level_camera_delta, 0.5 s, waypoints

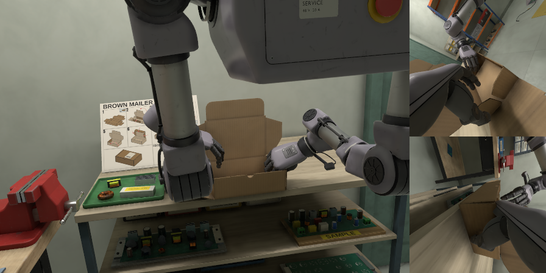R 206 395 942, -22 73 65, -95 -2 -30, 4, tips 15 37 124, 21 56 125, 5 56 125, -11 54 121, -29 53 109. L -21 331 911, 12 94 33, -99 12 2, 63, tips 15 -8 125, 24 -85 125, 5 -86 125, -14 -86 121, -36 -86 110. Base. Camera 1268, -2 25 97, 100 8 0

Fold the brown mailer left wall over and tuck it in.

R500506497502499501496t503522491i499488496m500497498r500496498l498498499 L383476471486494497501t500500500i500500500m500499500r500500500l500500499 B500500500
